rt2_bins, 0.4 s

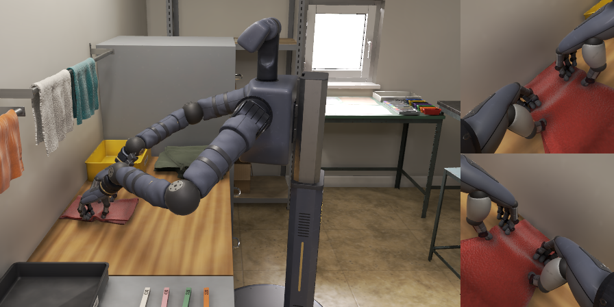R 605 162 20, 0 18 -98, 88 47 9, 29, tips 16 26 123, 21 69 125, 4 71 125, -13 70 122, -27 70 110. L 575 280 21, 9 -16 -98, -100 1 -9, 29, tips 16 -26 124, 21 -69 125, 4 -72 125, -13 -69 122, -28 -71 110. Base. Camera -168 1533 731, 21 -92 -33, -98 -22 1

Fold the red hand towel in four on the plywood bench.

0 128 128 127 128 128 128 255 129 139 124 128 121 125 128 123 126 128 126 128 128 125 128 128 128 128 128 128 128 255 130 117 124 128 136 127 128 133 127 128 130 128 128 131 128 128 128 128
